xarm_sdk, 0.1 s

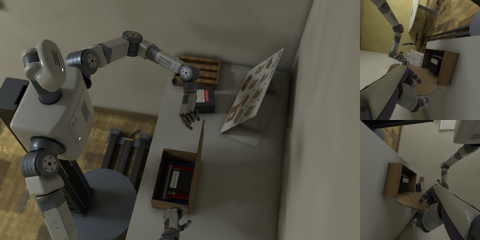R 557 -205 218, 54 55 -64, -70 72 3, 26, tips 15 18 124, 16 76 125, 6 43 74, -10 40 66, -22 39 59. L 518 226 210, 51 -31 -80, 39 91 -11, 27, tips 15 -18 124, 16 -76 125, 6 -44 74, -10 -40 66, -22 -40 59. Camera 686 -720 1793, -13 51 -85, 98 20 -3
right.set_servo_cartesian([556.9, -204.8, 218.5, 177.6, 50.4, -137.7])
right.set_gripper_position(233)
right.move_thumb(14.9, 18.2, 124.2)
right.move_index(15.5, 75.6, 125.1)
right.move_middle(5.9, 43.5, 74.3)
right.move_ring(-10.0, 40.1, 66.2)
right.move_little(-21.7, 39.1, 59.4)
left.set_servo_cartesian([517.6, 226.2, 209.5, -172.5, 36.2, 161.3])
left.set_gripper_position(236)
left.move_thumb(15.3, -17.9, 124.5)
left.move_index(15.5, -75.6, 125.4)
left.move_middle(6.1, -43.5, 74.2)
left.move_ring(-9.8, -39.9, 66.5)
left.move_little(-21.6, -39.5, 59.5)

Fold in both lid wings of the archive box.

right.set_servo_cartesian([564.7, -204.6, 219.7, 179.9, 52.9, -132.0])
right.set_gripper_position(238)
right.move_thumb(15.1, 17.5, 124.3)
right.move_index(15.5, 75.8, 125.1)
right.move_middle(5.9, 43.6, 74.7)
right.move_ring(-10.1, 40.3, 65.8)
right.move_little(-21.4, 39.1, 59.8)
left.set_servo_cartesian([539.2, 226.6, 214.2, -174.7, 44.6, 148.8])
left.set_gripper_position(235)
left.move_thumb(15.3, -18.7, 124.4)
left.move_index(15.5, -75.8, 125.5)
left.move_middle(6.0, -43.9, 74.5)
left.move_ring(-9.8, -39.9, 66.7)
left.move_little(-21.4, -39.6, 59.0)
